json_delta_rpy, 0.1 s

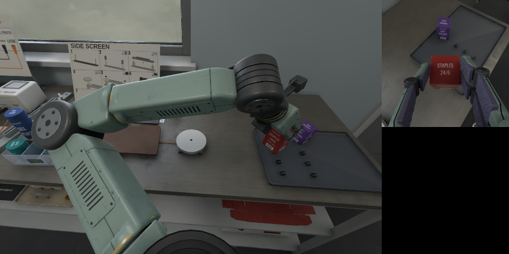R 561 -245 200, 38 -59 -72, -84 -54 -1, 49. Base. Head 0 44. Camera 238 0 509, 72 0 -69, 0 -100 0

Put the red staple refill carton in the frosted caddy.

{"arm": {"position": {"x": 1.3, "y": 23.6, "z": 1.1}, "rotation": {"roll": 0.0, "pitch": 0.2, "yaw": 1.9}, "grip": 0.31}}
